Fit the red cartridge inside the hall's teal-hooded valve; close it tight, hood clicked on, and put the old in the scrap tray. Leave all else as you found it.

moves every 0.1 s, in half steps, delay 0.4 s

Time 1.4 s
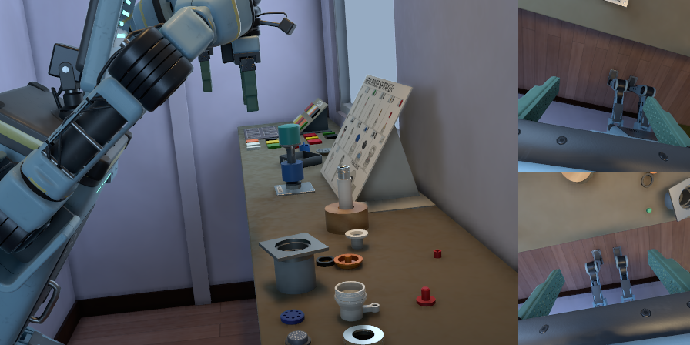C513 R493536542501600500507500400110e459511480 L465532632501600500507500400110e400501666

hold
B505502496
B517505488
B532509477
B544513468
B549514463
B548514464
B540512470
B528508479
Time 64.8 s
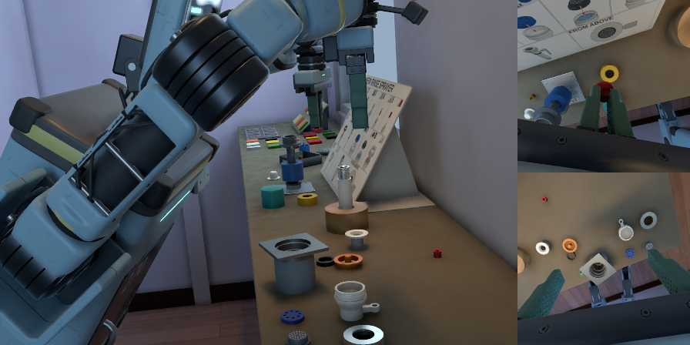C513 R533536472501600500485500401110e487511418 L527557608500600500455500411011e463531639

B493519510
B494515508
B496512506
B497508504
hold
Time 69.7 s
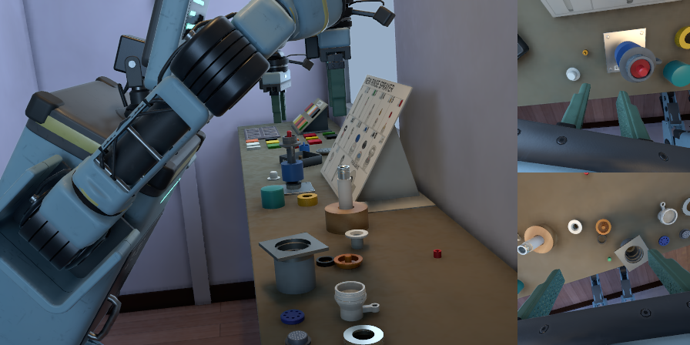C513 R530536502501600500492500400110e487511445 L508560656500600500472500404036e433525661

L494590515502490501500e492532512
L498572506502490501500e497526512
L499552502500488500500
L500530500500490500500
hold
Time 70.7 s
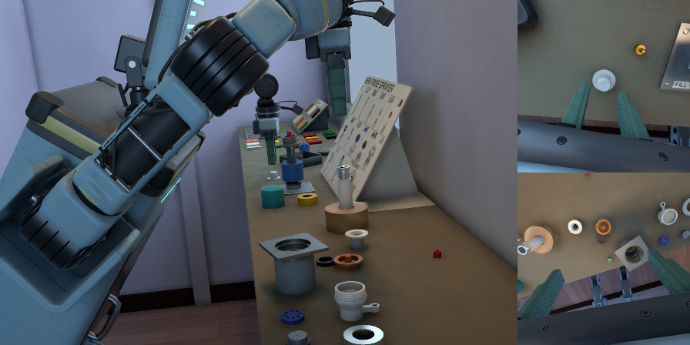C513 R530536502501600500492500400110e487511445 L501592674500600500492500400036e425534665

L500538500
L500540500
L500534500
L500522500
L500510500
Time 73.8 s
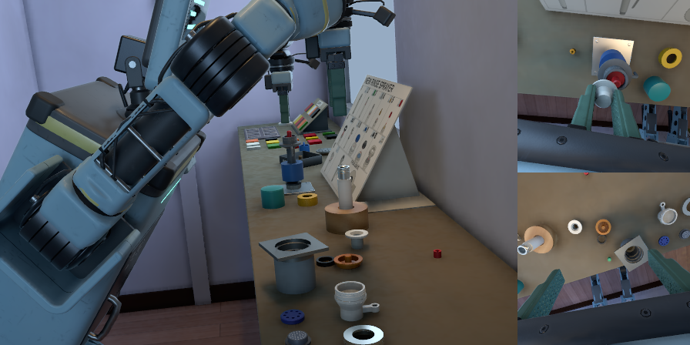C513 R530536502501600500492500400110e487511445 L512559642500600500491500400022e437516656

hold
hold
L500512500
L500524500
L500526500
L500522500
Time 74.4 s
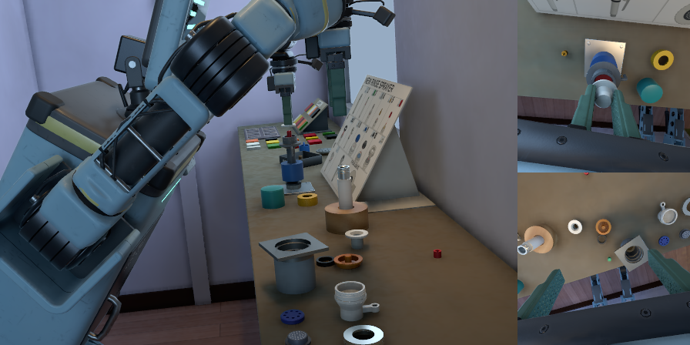C513 R530536502501600500492500400110e487511445 L513559639500600500491500400022e439515655

L500518500
L500514500
hold
hold
L500504500500500500540
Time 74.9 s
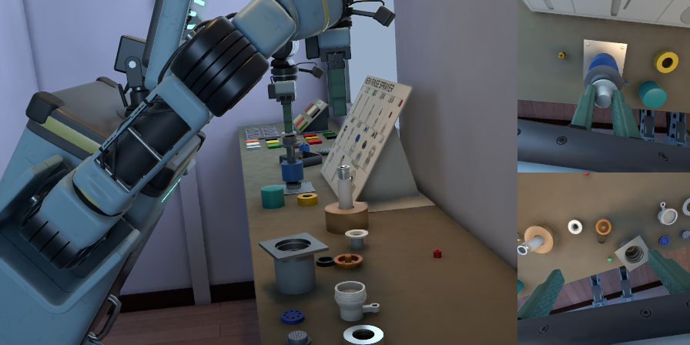C513 R530536502501600500492500400110e487511445 L513566639500600500491500400022e439518657

hold
hold
hold
hold
hold
L500494500500496500500
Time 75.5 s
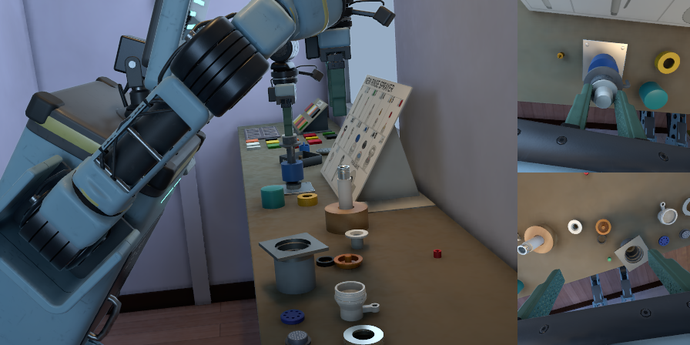C513 R530536502501600500492500400110e487511445 L513566639500600500491500400037e439518657

L500476500502484501500
L502458494502470501500
L507456460500462500500e507450462
L513466427500462500500e518444453
L520488404500462500500e532462461
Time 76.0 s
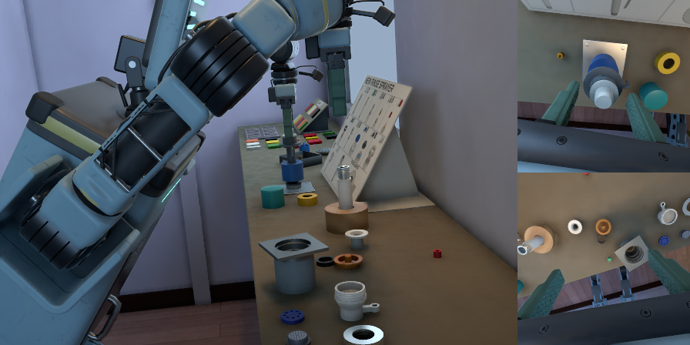C513 R530536502501600500492500400110e487511445 L513566639500600500492500400062e439518657

L522512396500462500500e543482475
L518540403500462500500e551500490
L514560415498462499500e548504493
L510584436498462499500e546514501
L506598458499462498500e542522506
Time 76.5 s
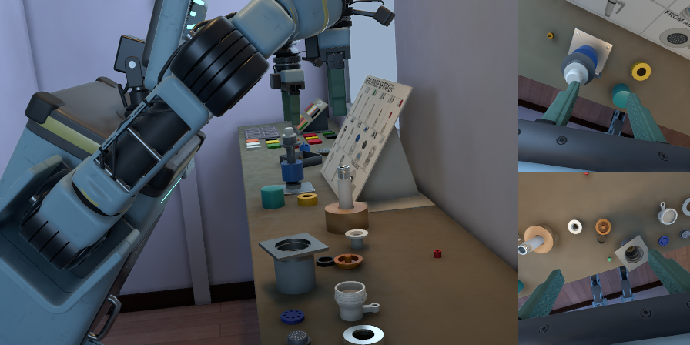C513 R530536502501600500492500400110e487511445 L516557625500600501525501403062e443506648

L504600478499462498500e532520505
L500588492498462499500
L499566498500462500500
L500542500500464500500e515506500
L500520500498478499500e507508506
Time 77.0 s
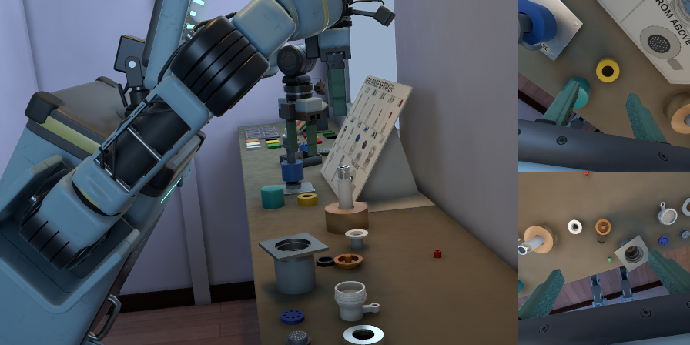C513 R530536502501600500492500400110e487511445 L520576605499600501558501419062e456508645

L500506500e501506504
hold
hold
hold
hold
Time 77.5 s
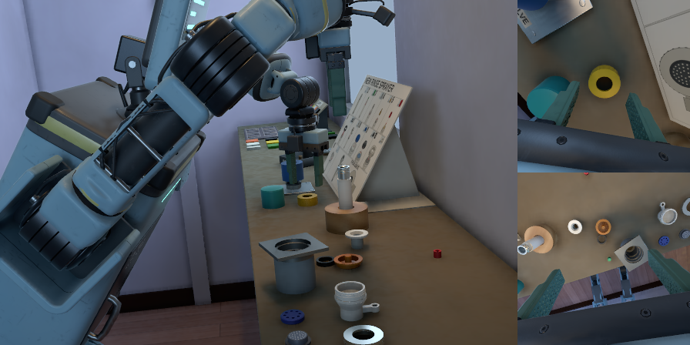C513 R530536502501600500492500400110e487511445 L520592603499600500581500441062e461510645

L500514500
L502528501
L499540502
L499542502
L500534500
L500522500
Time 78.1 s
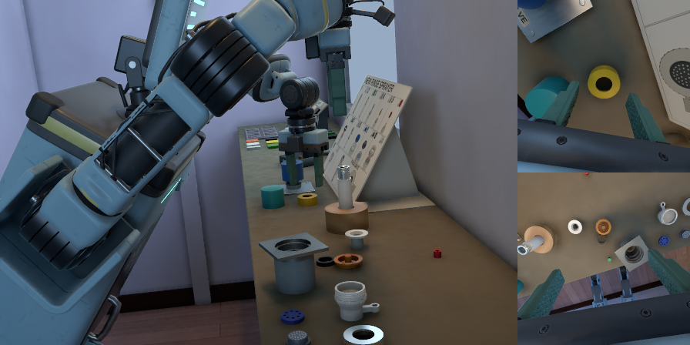C513 R530536502501600500492500400110e487511445 L520593603500600499581500441062e462510645

L500512500
hold
hold
hold
L500500500500500500481
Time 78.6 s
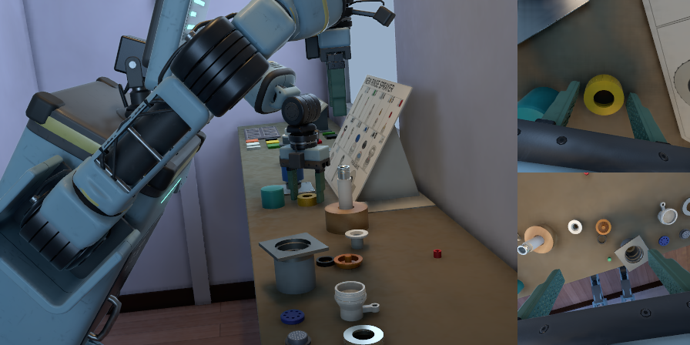C513 R530536502501600500492500400110e487511445 L520602604500600500581500441062e465513645

hold
hold
L500500500500500500492
L500488500502492499500
L500470500502478499500
L500452500500468500504e480486498
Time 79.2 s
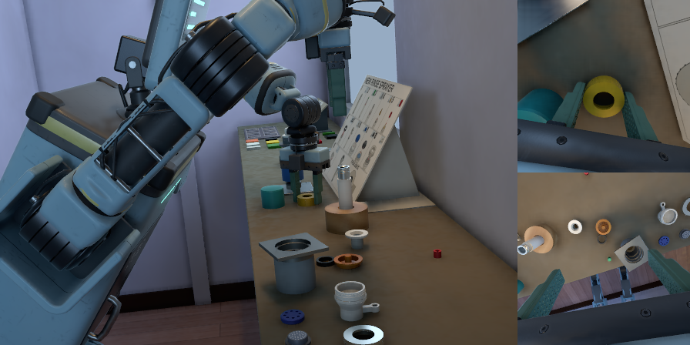C513 R530536502501600500492500400110e487511445 L520602604500600500581500441047e466513645

L500438500500466500500e477496508
L502430501500466500500e476490503
L502430501500464500500e476484495
L501430502500464500500e479492502
L498430508502466501500e480494503
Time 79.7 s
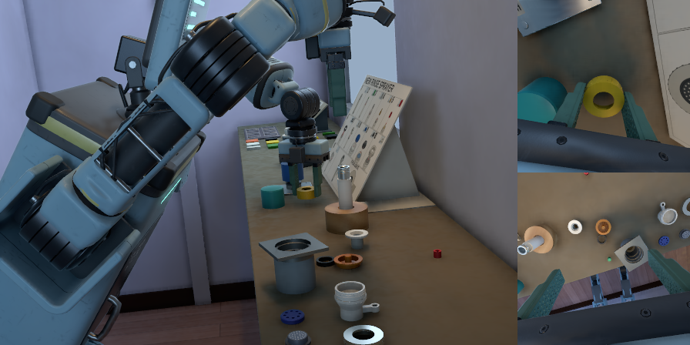C513 R530536502501600500492500400110e487511445 L520595604500600500590500456047e462510645

L497432516502466501500
L495434524500466500500
L495440532500466500500e475504514
L492448541500466500500e478514519
L491458554500464500500e473510515
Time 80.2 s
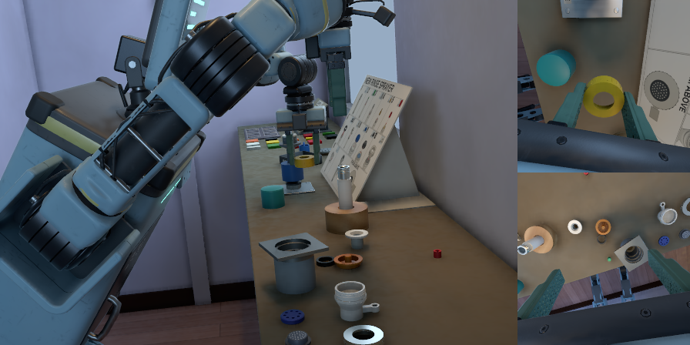C513 R530536502501600500492500400110e487511445 L520577604500600500599500485047e456508645

L489468559502464501500
L487478565502466501500
L487488567502466501500
L489494568500466500500
L489498568500466500500e472504509
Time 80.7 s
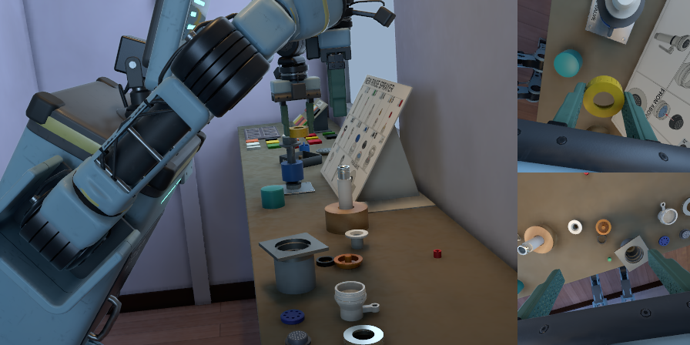C513 R530536502501600500492500400110e487511445 L518561615500600500598500518047e449508648

L488502557502466501500
L490504541502466501500
L495506526502474501500
hold
hold
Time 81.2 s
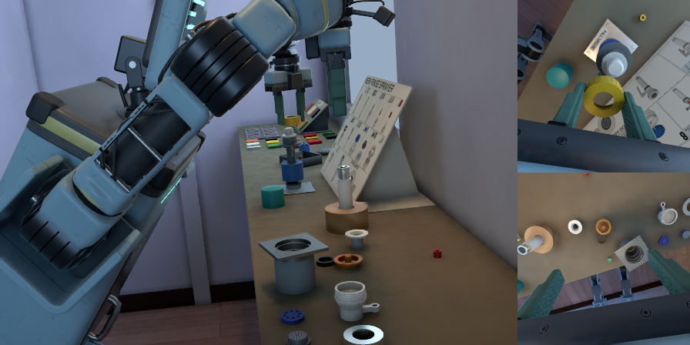C513 R530536502501600500492500400110e487511445 L515558633500600500587500549047e441511652

hold
hold
L500514500
L500526500498500499500
L498530499
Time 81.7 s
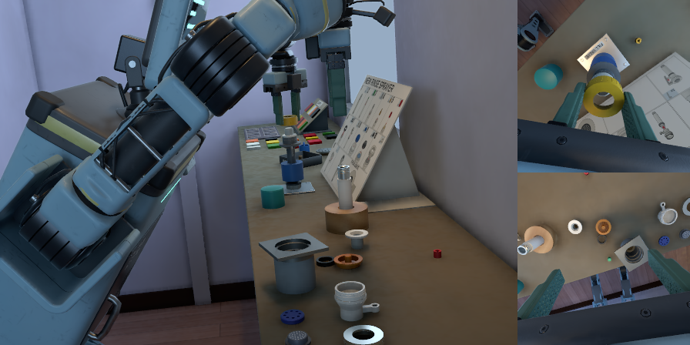C513 R530536502501600500492500400110e487511445 L513559639500600501576500564047e438511652

L498528499
L500522500
L500518500
L500516500
L500514500
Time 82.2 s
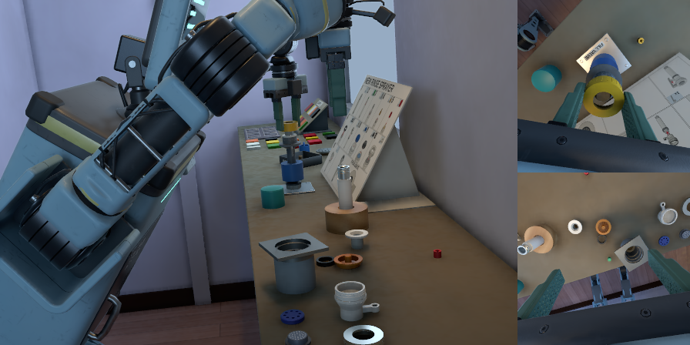C513 R530536502501600500492500400110e487511445 L513563639500600500577500564047e438513654

hold
hold
hold
L500506500500546500500
L500506500500592500500
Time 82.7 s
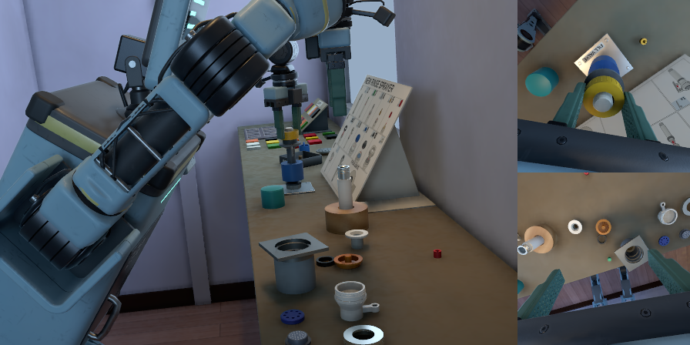C513 R530536502501600500492500400110e487511445 L513568639500600500576500564047e438515655

L500506500500610500500
L501506498499612502500
L501506498499610502500
L499506498498610499500
L499506498498612501500
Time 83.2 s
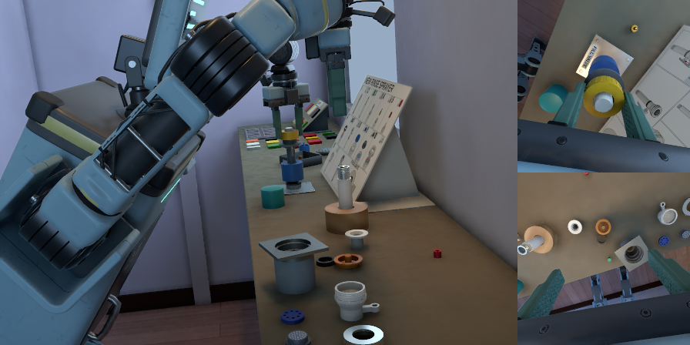C513 R530536502501600500492500400110e487511445 L513568639500600500597500526047e439519658

L499506498499612502500
L499506498499610502500
L499506498499610502500
L499506498499612502500
L498506499499612502500
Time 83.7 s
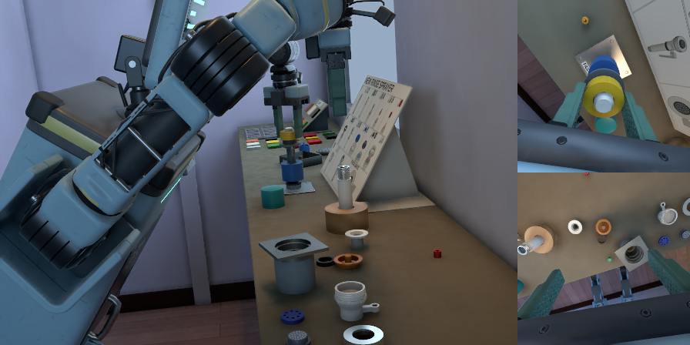C513 R530536502501600500492500400110e487511445 L513568639501600500571500430047e442529663

L498506499499612502500
L498506499499612502500
L498506499499610502500
L498506499501610502500
L498506499501612502500
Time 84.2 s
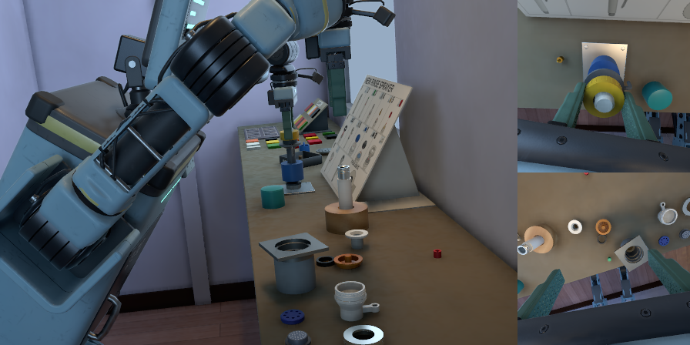C513 R530536502501600500492500400110e487511445 L513568639501600500465500406047e444537666

L498506499499612502500
L498506499499610502500
L500506500499610502500
L500506500499612502500
L500506500499612502500
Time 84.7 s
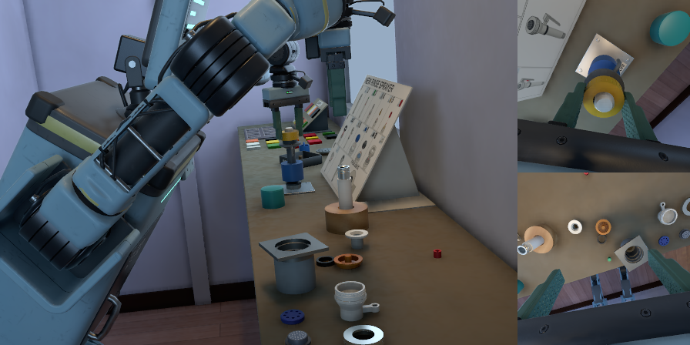C513 R530536502501600500492500400110e487511445 L513568639501600500404501473047e445539666

L500506500499612502500
L501506498499610502500
L501506498501610502500
L501506498501604502500
L501506498499566502500
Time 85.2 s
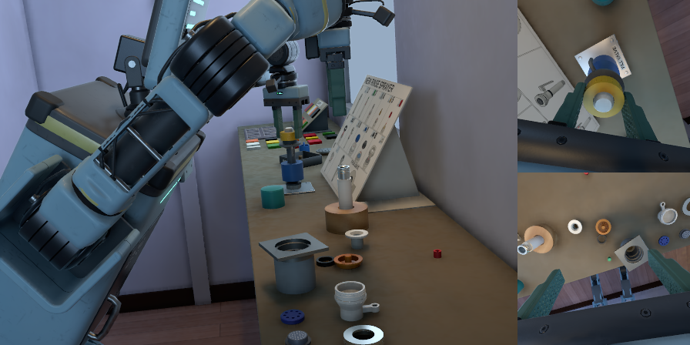C513 R530536502501600500492500400110e487511445 L513569639501600500428501569047e446541667

L501504498499524502500
hold
hold
L500500500500500500500
hold
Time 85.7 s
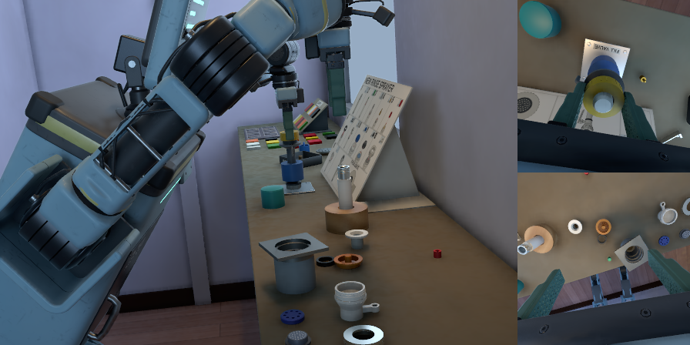C513 R530536502501600500492500400110e487511445 L513569639500600500499500600047e447542667

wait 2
L502500499500500500510
L502500501500500500509
L500500500
hold
L500500500500484500500
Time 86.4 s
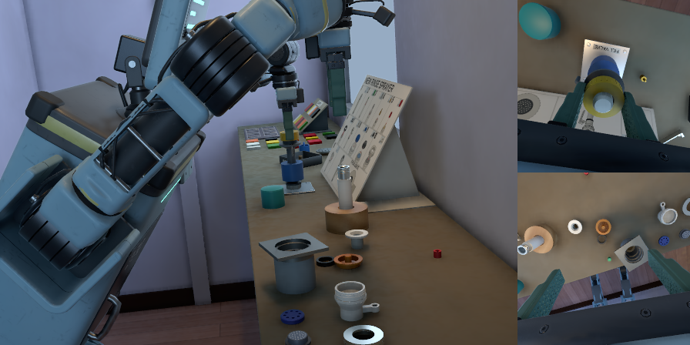C513 R530536502501600500492500400110e487511445 L513569639500600500500500600047e447543667

L501502498500444500500
L499504498500408500500
L498502499502396501500
L500500500502394501500e492474493
L502500499500392500500e482456489
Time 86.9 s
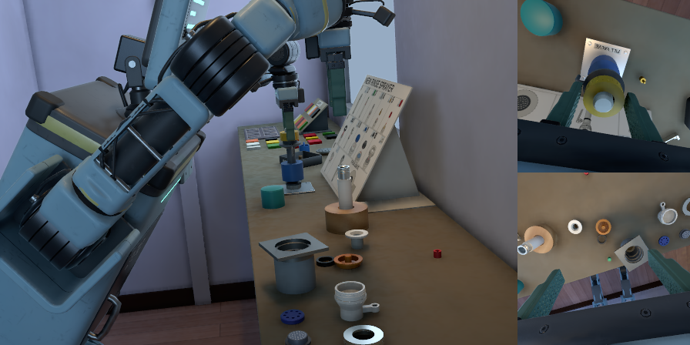C513 R530536502501600500492500400110e487511445 L513569639500600500489500599056e447542667

L500498500500392500500
L499498502500394500500
L500500500500394500500
L500500500502394499500e490472491
L500500500502394501500
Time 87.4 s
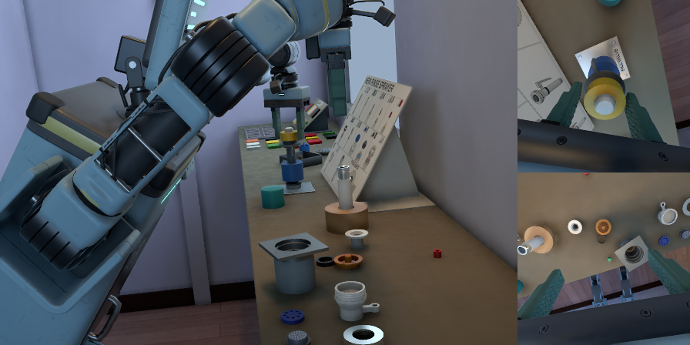C513 R530536502501600500492500400110e487511445 L513569639500600500411500545056e445537666

L500498500500392500500
L500500500501392498500
L500500500501394498500
L500500500500396500500e491460481
L500498500500396500500
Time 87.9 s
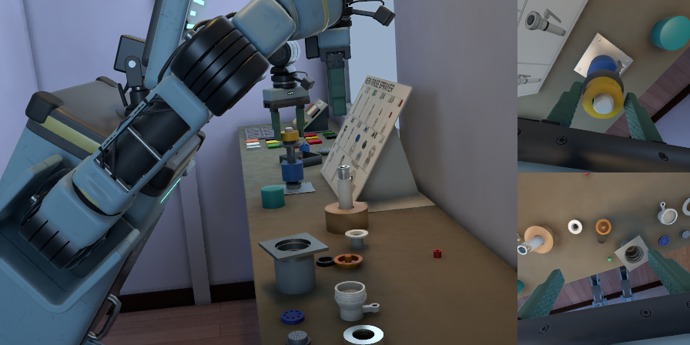C513 R530536502501600500492500400110e487511445 L513569639500600500420500439056e442528663

L500498500500396500500e494472484
L500500500500396500500
L500500500500396500500
L500498500502394501500
L500498500502394501500
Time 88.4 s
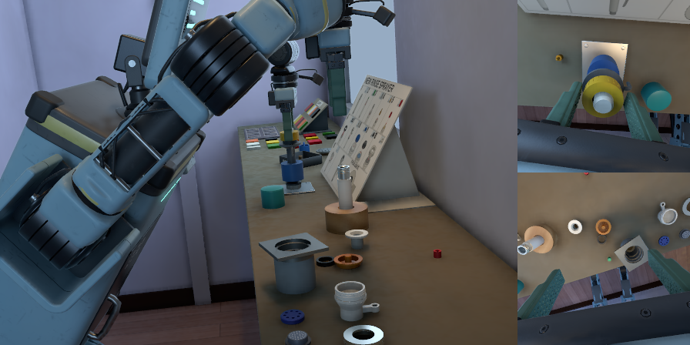C513 R530536502501600500492500400110e487511445 L513569639500600500498500400056e439520659

L500500500501394498500e496454463
L500500500501406498500
L500500500500448500500
L500500500500484500500
hold
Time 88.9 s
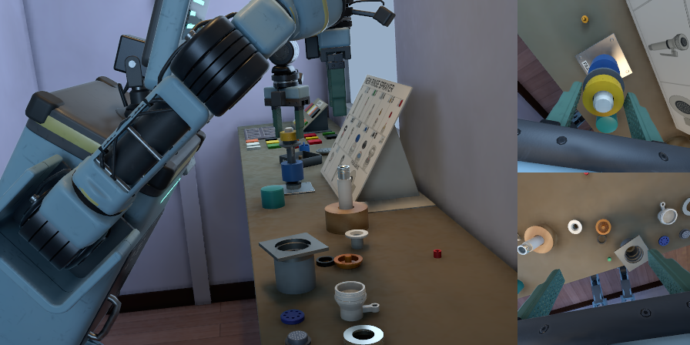C513 R530536502501600500492500400110e487511445 L514569639500600500589500454056e438508650

hold
L500500500500502500487
hold
hold
L500500500500500500493
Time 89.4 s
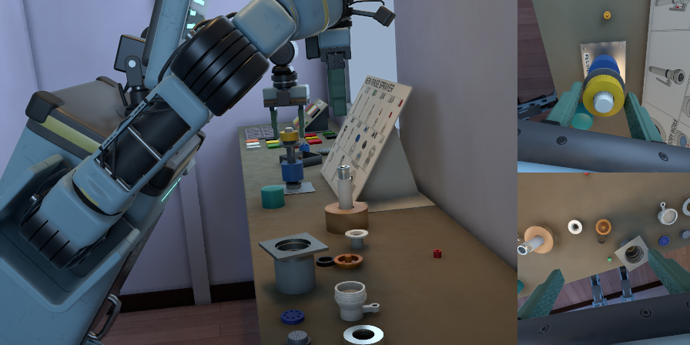C513 R530536502501600500492500400110e487511445 L514569639500600500597500476056e438505648

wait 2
L500500500500514500500e501512511
L501500498500554500500
L502500499500590500500
L502500499498604501500
L502500499498608501500
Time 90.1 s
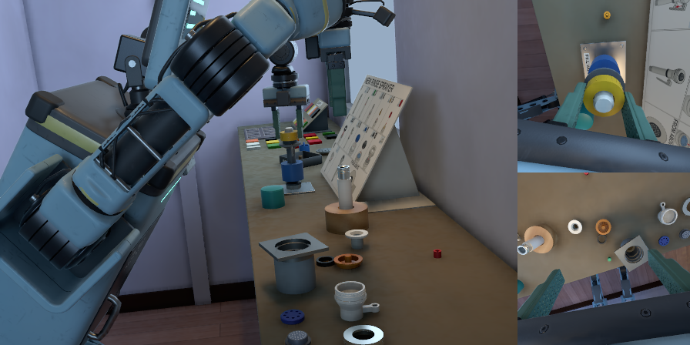C513 R530536502501600500492500400110e487511445 L513569639500600500597500474047e438505648

L502500499498608499500
L502500499498608499500
L503500497498608499500
L503500497498608499500
L503500497498608499500
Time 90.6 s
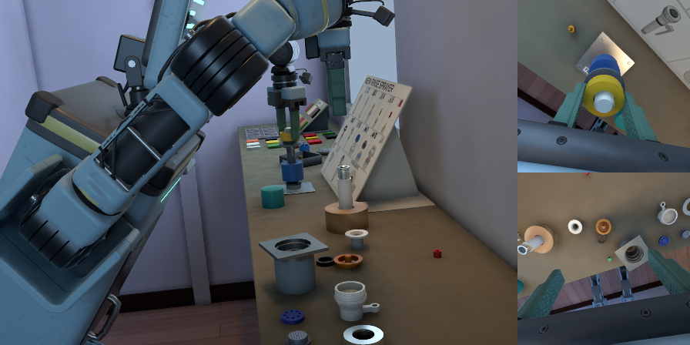C513 R530536502501600500492500400110e487511445 L513569639500600500543500410047e439516656

L503500497498608499500
L504500495498608501500
L504500495498608501500
L504500495496608501500
L502500494496608501500
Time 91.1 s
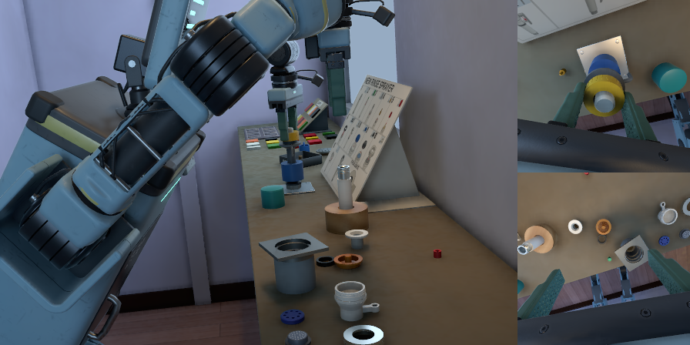C513 R530536502501600500492500400110e487511445 L513569639500600501446501416047e441528662

L502500494498608501500
L502500494498608501500
L502500494498608501500
L502500494499608502500
L502500494499608502500
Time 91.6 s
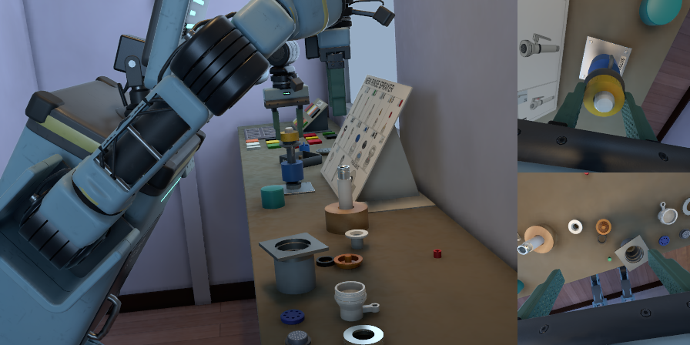C513 R530536502501600500492500400110e487511445 L513569639501600501400501502047e444535665

L502500494499608502500
L502500494499608502500
L500500494499594502500
L499500496499554502500
hold
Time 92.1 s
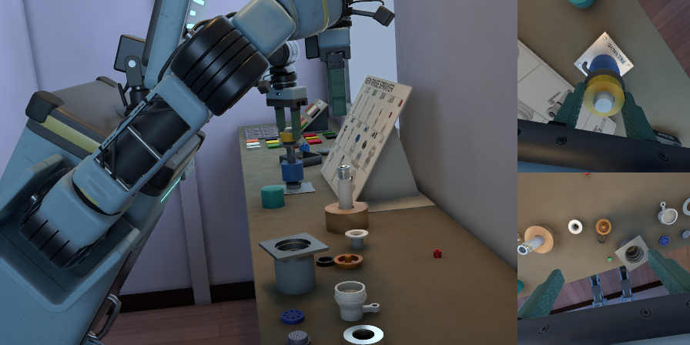C513 R530536502501600500492500400110e487511445 L514569639501600500449500586047e445539666

hold
L500500500500500500500
hold
hold
hold
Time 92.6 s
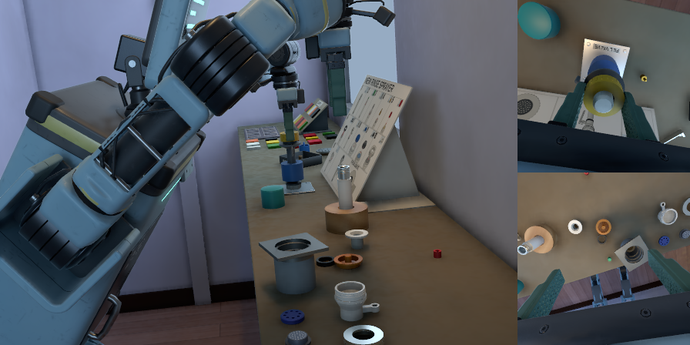C513 R530536502501600500492500400110e487511445 L514569639500600500500500600047e446541667

hold
L501500498500500500510
hold
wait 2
L500500500500478500500
L501500498500436500500
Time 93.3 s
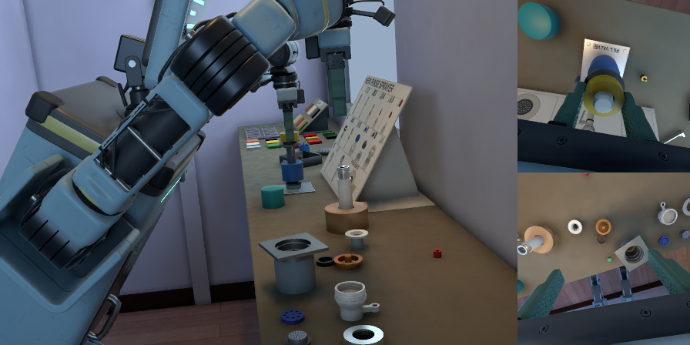C513 R530536502501600500492500400110e487511445 L514569639500600500500500600056e446541667

L501500496502408501500e488464490
L499498498502400501500e479448486
L498498501500398500500
L499500502500398500500e488474492
L502502501500398500500
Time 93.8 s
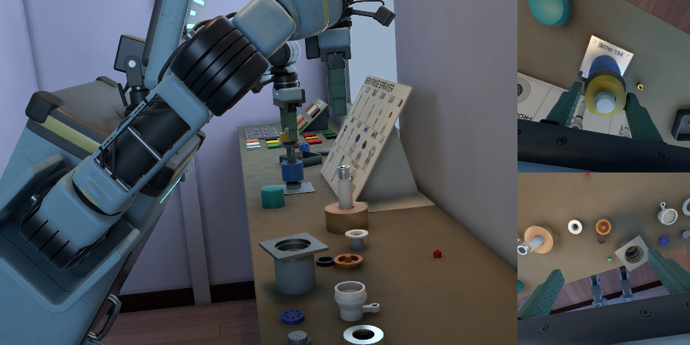C513 R530536502501600500492500400110e487511445 L514569639500600500469500595057e446540666

L501500498501398498500
L500500500501398498500e489470486
L499498502500398500500
L500498500500400500500
L500500500502400501500
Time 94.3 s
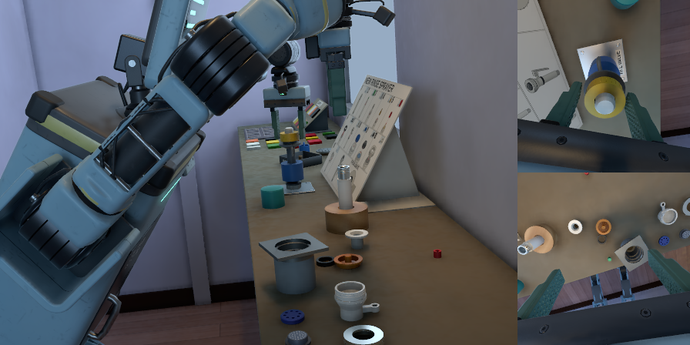C513 R530536502501600500492500400110e487511445 L514569639500600500402500519057e442529663

L500502500502398501500
L500500500500398500500
L500500500500398500500
L500500500500398500500
L498500499500398500500
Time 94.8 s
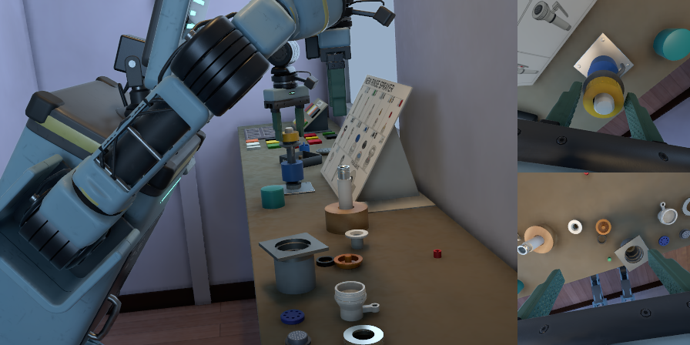C513 R530536502501600500492500400110e487511445 L514569639500600500422500437057e440521659

L498500501500398500500
L499500502502400499500e496456463
L500500500502402499500e500470473
L501498498500404500500e501488490
L500500500500404500500e501504504
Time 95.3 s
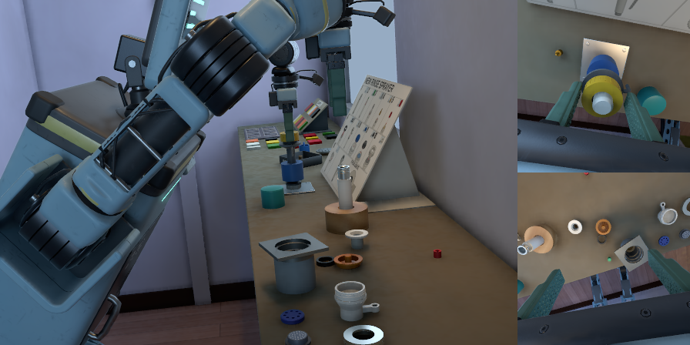C513 R530536502501600500492500400110e487511445 L513569639500600500508500400057e438512653

L501500502500404500500e500508506
L500500500500404500500e499502502
L500500500502414501500e499504504
L500500500502452501500
L500502500500486500500
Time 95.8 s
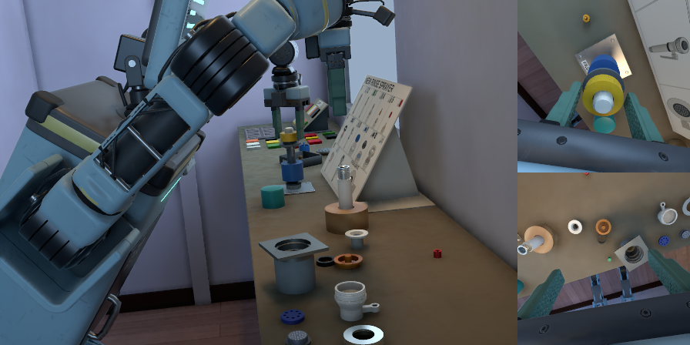C513 R530536502501600500492500400110e487511445 L514569639500600500585500447057e438506648

L500500500
hold
L500500500500500500486
hold
hold
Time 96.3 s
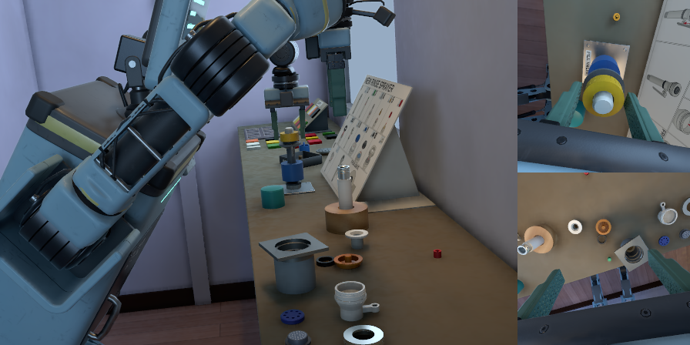C513 R530536502501600500492500400110e487511445 L514569639500600500600500494057e438507649

L500500500500500500492
L500500500500514500500
L500500500500552500500
L500500500498586499504
L502500501498598499500
L502500499498600499500
